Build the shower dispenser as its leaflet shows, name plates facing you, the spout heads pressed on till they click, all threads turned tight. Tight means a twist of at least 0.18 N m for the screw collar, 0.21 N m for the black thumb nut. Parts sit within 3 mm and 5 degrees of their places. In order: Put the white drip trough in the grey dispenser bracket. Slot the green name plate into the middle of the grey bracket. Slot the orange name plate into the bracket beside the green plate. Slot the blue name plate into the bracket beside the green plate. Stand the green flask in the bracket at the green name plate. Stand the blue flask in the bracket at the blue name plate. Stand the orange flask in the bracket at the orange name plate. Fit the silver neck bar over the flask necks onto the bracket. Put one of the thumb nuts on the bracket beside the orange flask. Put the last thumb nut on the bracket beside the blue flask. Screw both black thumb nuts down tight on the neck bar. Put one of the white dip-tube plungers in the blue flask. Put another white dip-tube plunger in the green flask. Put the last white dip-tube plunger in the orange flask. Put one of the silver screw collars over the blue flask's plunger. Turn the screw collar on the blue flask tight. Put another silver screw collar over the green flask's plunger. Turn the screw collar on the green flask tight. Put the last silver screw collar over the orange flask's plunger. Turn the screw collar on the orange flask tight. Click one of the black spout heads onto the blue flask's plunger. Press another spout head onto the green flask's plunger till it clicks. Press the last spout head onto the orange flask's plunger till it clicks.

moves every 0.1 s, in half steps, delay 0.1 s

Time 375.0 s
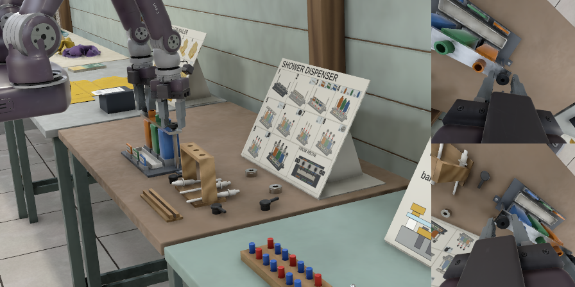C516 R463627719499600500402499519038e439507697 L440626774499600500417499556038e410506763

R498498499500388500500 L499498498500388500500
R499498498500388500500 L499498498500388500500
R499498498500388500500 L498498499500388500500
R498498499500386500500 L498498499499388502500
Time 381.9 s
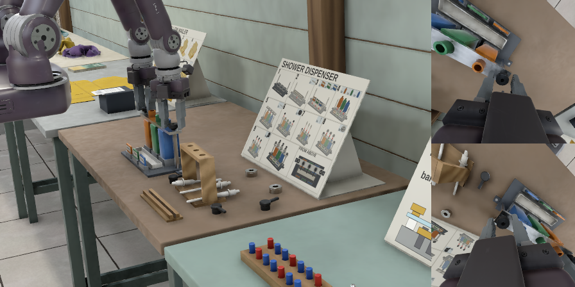C516 R463627719499600500402499519038e439507697 L440626774499600499417500556038e410507763

R498498499502388501500 L498498499500388500500
R499498498502386501500 L499498498500386500500
R499498498500386500500 L499498498500388500500
R500498500500388500500 L498500499502388501500
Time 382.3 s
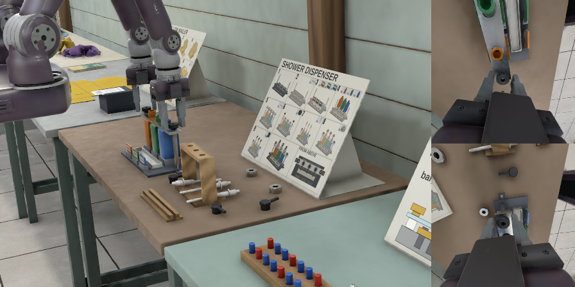C516 R463627719499600500420499439038e439507697 L440626774499600500403499476038e410506763

R498498499500388500500 L498500499502388501500
R498498499500388500500 L499498498500388500500
R499498498500388500500 L499498498500388500500
R499498498500388500500 L498498499500388500500
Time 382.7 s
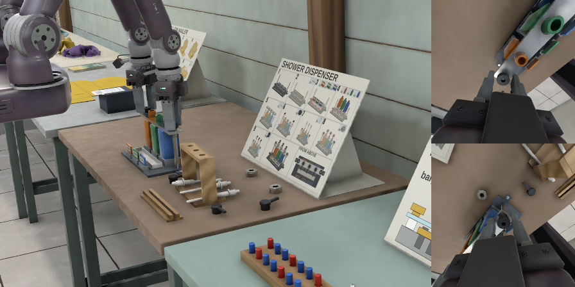C516 R463627719499600500492500400038e439507697 L440626774499600500453499412038e410507763

R498500499500390500500 L498498499500388500500
R498500499500388500500 L498498499500388500500
R498498499500388500500 L498498499500388500500
R499498498500388500500 L499498498500388500500
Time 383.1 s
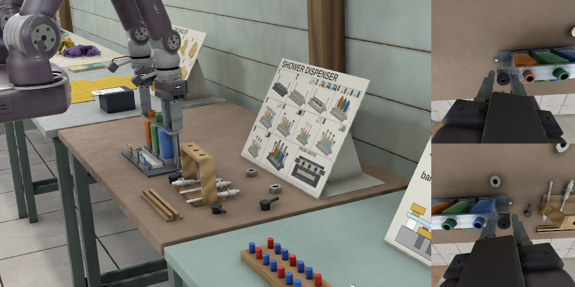C516 R463627719499600500568500427038e439507697 L440626774499600500534500406038e410507763

R499498498500388500500 L499498498500388500500
R499498498500386500500 L499498498500388500500
R498498499500388500500 L498498499500388500500
R498498499500388500500 L498498499502386501500
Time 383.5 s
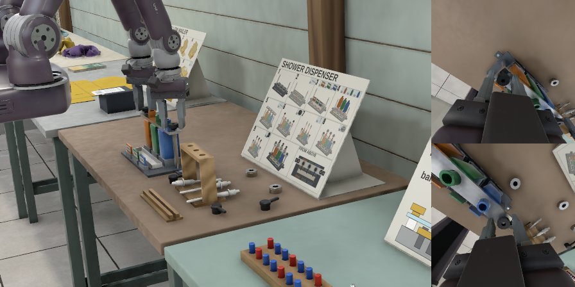C516 R463627719499600500600501491038e439507697 L440626774499600500588501452038e410506763

R498498499500388500500 L498498499502388501500
R501498498500386500500 L499498498500388500500
R499500498500388500500 L499498498501388498500
R498500499502388501500 L498500499501388498500
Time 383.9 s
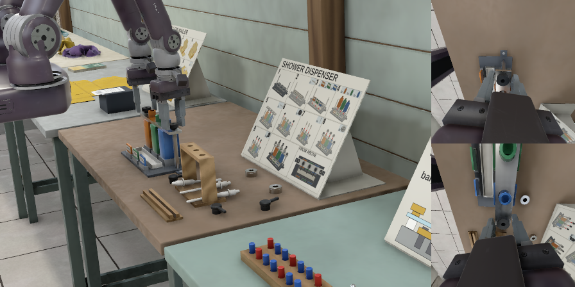C516 R463627719499600500566501575038e439507697 L440626774499600499590501543038e410506763

R498498499502388501500 L498500499500388500500
R499498498501388498500 L498498499500388500500
R499498498501388498500 L501498498502388501500
R498498499500396500500 L499498498502396501500
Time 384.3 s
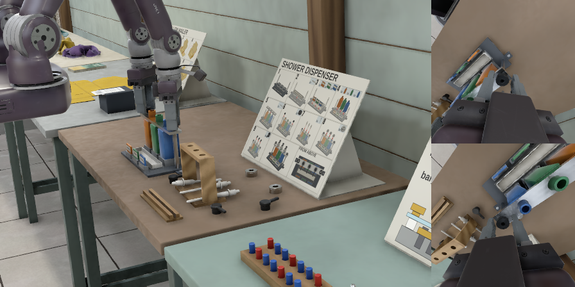C516 R463627719499600500489500599038e439507697 L440626774499600500529501596038e410506763

R498498499500434500500 L499498498500432500500
R498498499500474500500 L498498499
hold
R499498498500502500462 L498498499500500500462
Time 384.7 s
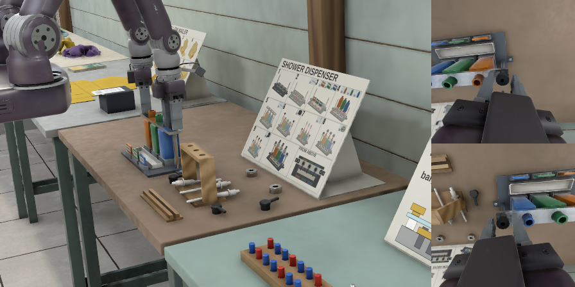C516 R463627719499600500451500587038e439507697 L440626774499600499489500599038e410506763

R499500498
hold
hold
hold
